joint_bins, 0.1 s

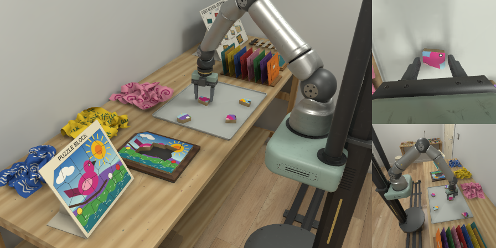R joints 13 46 -8 100 10 35 53, 546 -169 831, 0 0 -100, -98 -19 0, 61. Torso joints 542. Base. Camera -132 1209 1651, 41 -74 -53, -87 -49 1

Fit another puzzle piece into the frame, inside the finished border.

128 128 128 128 128 128 128 106 128 128 128 128
